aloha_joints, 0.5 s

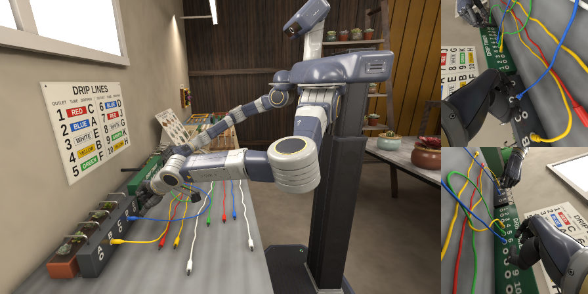R joints 39 68 -104 77 2 2 31, 638 -43 80, 70 18 -70, 19 88 43, 9, tips 17 29 107, 18 64 108, 6 43 74, -10 40 66, -21 39 60. L joints 55 73 -97 72 97 -30 -89, 650 272 66, 65 21 -73, -20 97 10, 9, tips 17 -30 107, 18 -65 108, 7 -43 74, -10 -40 66, -21 -39 60. Torso joints 561. Base. Camera 366 846 458, 3 -95 -30, -100 -2 -4
[0.960, 1.278, -1.701, 1.256, 1.698, -0.526, -1.562, 0.09, 0.017, -0.030, 0.107, 0.018, -0.065, 0.108, 0.007, -0.043, 0.074, -0.010, -0.040, 0.066, -0.021, -0.039, 0.060, 0.679, 1.179, -1.816, 1.338, 0.026, 0.029, 0.540, 0.10, 0.017, 0.029, 0.107, 0.018, 0.064, 0.108, 0.006, 0.043, 0.074, -0.010, 0.040, 0.066, -0.021, 0.039, 0.060, 0.561, 0.000, 0.000, 0.000]

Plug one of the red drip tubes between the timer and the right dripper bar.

[1.086, 1.264, -1.767, 1.494, 0.944, -0.418, -0.596, 0.09, 0.018, -0.030, 0.107, 0.017, -0.064, 0.108, 0.007, -0.043, 0.074, -0.010, -0.040, 0.066, -0.021, -0.039, 0.059, 0.915, 0.920, -1.691, 1.553, -0.084, -0.279, 0.468, 0.10, 0.017, 0.029, 0.107, 0.017, 0.065, 0.108, 0.006, 0.043, 0.074, -0.010, 0.041, 0.066, -0.021, 0.039, 0.060, 0.561, 0.000, 0.000, 0.000]
